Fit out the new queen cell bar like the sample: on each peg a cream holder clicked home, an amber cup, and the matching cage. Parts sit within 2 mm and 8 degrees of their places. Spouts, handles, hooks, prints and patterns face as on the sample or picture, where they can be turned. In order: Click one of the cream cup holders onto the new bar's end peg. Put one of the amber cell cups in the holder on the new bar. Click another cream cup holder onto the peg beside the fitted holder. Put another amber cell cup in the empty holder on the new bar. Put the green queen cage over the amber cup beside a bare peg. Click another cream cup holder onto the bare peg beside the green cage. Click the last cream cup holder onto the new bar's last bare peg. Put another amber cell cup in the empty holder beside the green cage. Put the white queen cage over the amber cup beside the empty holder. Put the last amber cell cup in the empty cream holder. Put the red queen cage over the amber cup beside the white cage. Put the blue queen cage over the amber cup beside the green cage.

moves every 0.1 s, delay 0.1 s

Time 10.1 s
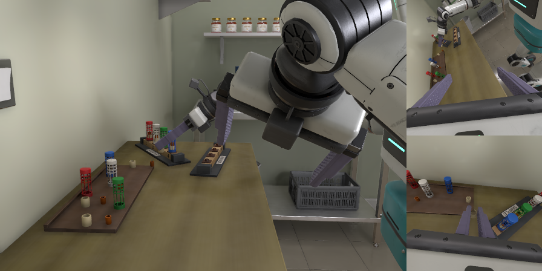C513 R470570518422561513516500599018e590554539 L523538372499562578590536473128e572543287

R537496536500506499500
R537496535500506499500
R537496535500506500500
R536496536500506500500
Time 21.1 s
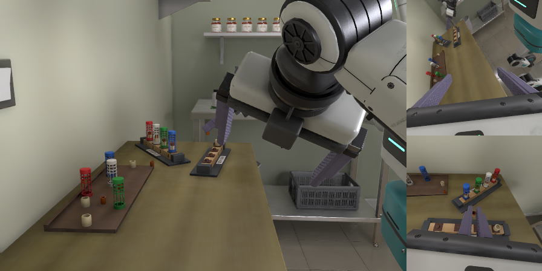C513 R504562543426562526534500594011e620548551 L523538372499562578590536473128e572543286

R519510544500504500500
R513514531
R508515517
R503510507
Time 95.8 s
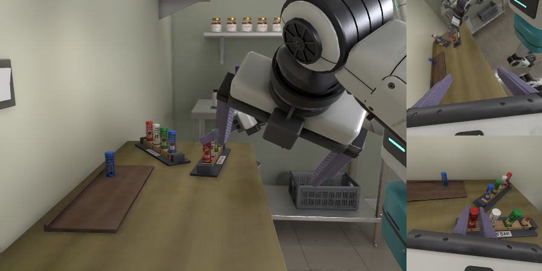C513 R500565510419550532537500593024e599557543 L523538372499562578590536473128e572544287

R500513499499500496500
hold
hold
R500507500499500498500
R500502500500500500512
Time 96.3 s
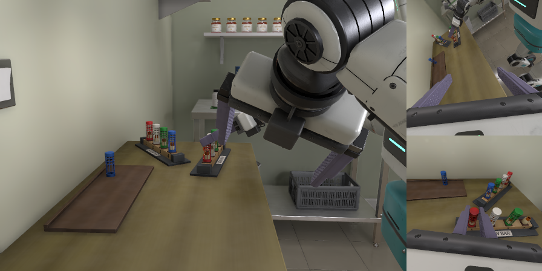C513 R500566510420550532537500593024e599558543 L523538371499562578589536473128e572544287

R500501500
hold
hold
hold
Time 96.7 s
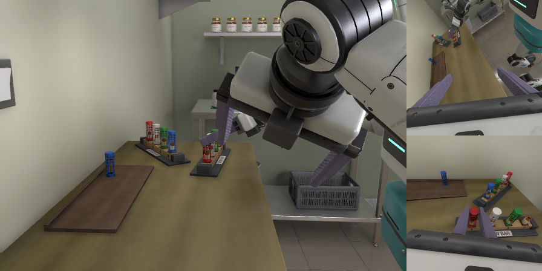C513 R500566510419550532537500593028e599558543 L523538372499562578590536473128e571544287

hold
R500498499
R502490498
R501482497500500500505
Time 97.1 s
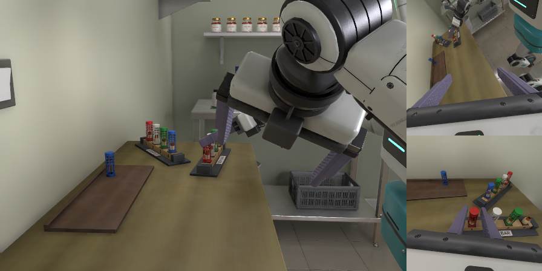C513 R501564510420550532537500593036e599557543 L523538372499562578590536473128e571544287

R491476493500499500500e485489495
R476475489500497500500
R463483488500493500500
R454493487500488499500
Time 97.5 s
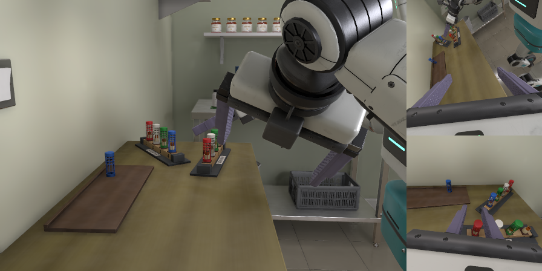C513 R491555505418550528532500595041e590553539 L523538372499562578590536473128e572543286

R450499488500488499500
R449502487500489500500
R449502487500490501500
R449503487500490500500
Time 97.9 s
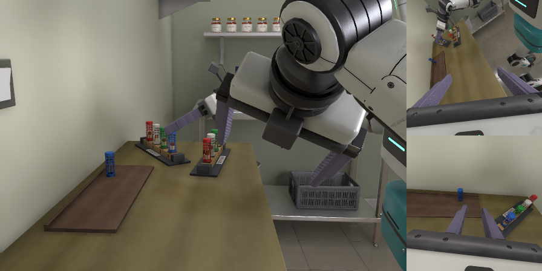C513 R472555501416552515517500598041e583553534 L523538372499562578590536473128e572543286

R449503487500490500500
R449504487499489500500
R449506488500489500500
R452509489500490501500
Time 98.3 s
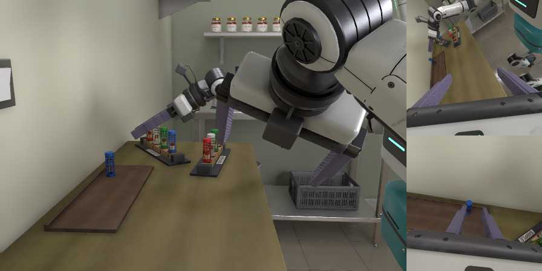C513 R450557495415553502502500600041e572551523 L523538372499562578590536473128e572543286

R461516491500494501500
R471522495
R482523498
R490520500
